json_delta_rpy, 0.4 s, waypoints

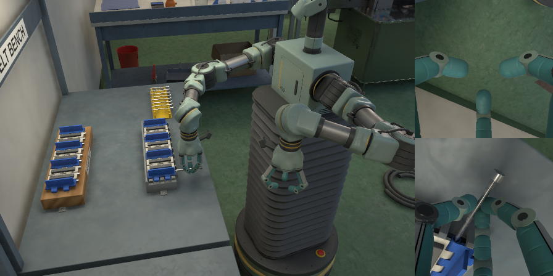R 547 87 52, -1 0 -100, 18 98 0, 4, tips 0 -17 147, 5 1 148, -6 1 148. L 361 419 192, 0 0 -100, -58 -81 -1, 36, tips 0 26 132, 23 -13 132, -22 -13 132. Base. Camera 847 1094 942, -28 -77 -58, -94 35 -1

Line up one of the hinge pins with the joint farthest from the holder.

{"right": {"position": {"x": 28.1, "y": -5.3, "z": -0.3}, "rotation": {"roll": 0.0, "pitch": -0.1, "yaw": 0.0}, "grip": 0.00, "thumb": {"thumb_x": 0.0, "thumb_y": 3.4, "thumb_z": -1.2}, "index": {"index_x": -8.1, "index_y": -3.1, "index_z": -4.1}, "middle": {"middle_x": 8.1, "middle_y": -3.0, "middle_z": -4.0}}, "left": {"position": {"x": -0.2, "y": -0.1, "z": 0.1}, "rotation": {"roll": 0.1, "pitch": 0.0, "yaw": 0.0}, "thumb": {"thumb_x": 0.0, "thumb_y": 0.7, "thumb_z": -0.1}, "index": {"index_x": 0.3, "index_y": -0.1, "index_z": 0.1}, "middle": {"middle_x": 0.4, "middle_y": -0.3, "middle_z": 0.2}}, "base": {"forward": 0.0, "left": -0.1, "turn_left": 0.0}}
